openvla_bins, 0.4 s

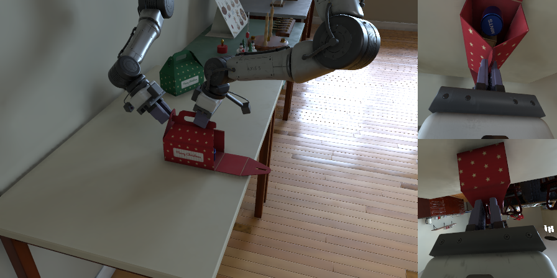R -129 -68 1083, 67 72 17, 35 -51 79, 14. L -21 -52 1045, -33 72 61, -34 51 -79, 4. Base. Camera 1452, 0 -84 -54

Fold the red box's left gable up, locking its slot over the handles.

134 131 127 128 128 128 37 128 128 128 128 128 128 0 128 128 128
